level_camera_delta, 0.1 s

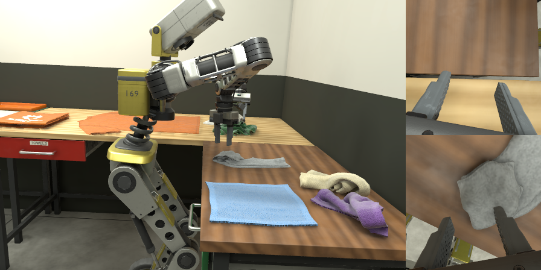R 94 309 1249, 3 100 -3, 71 -5 -70, 50. L 177 265 1564, -8 88 -46, -98 0 19, 55. Base. Camera 1184, 1 22 97, 100 -5 0

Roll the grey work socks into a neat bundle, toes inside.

R502498498499500500500 L500500500 B500500500
